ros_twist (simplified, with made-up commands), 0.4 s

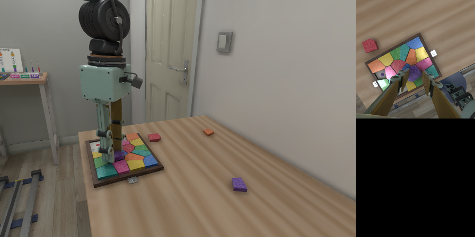R 554 236 52, 0 0 -100, -59 -81 0, 46. Camera 470 -277 356, 47 81 -37, 88 -48 7

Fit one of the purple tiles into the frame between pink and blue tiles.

twist: {linear: {x: 0.001, y: 0.000, z: -0.016}, angular: {x: 0.00, y: 0.00, z: 0.00}}
gripper: {position: 0.061}
